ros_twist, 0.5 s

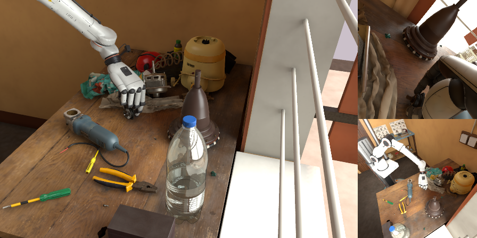R 710 123 793, -7 -7 -100, 69 -73 0, 17, tips 22 39 177, 21 93 178, 9 63 94, -14 59 84, -31 58 76. Base. Camera 711 -999 1511, 14 81 -56, 99 -15 3

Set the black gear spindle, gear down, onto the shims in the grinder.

twist: {linear: {x: -0.018, y: -0.018, z: 0.013}, angular: {x: -0.29, y: 0.32, z: 0.00}}
gripper: {position: 0.002}
thumb: {thumb_x: 0.000, thumb_y: 0.000, thumb_z: 0.000}
index: {index_x: 0.000, index_y: 0.002, index_z: 0.000}
middle: {middle_x: 0.000, middle_y: 0.000, middle_z: 0.002}
ring: {ring_x: 0.001, ring_y: -0.001, ring_z: 0.003}
little: {little_x: 0.001, little_y: -0.002, little_z: 0.002}
cmd_vel: {linear: {x: 0.000, y: 0.000}, angular: {z: 0.000}}
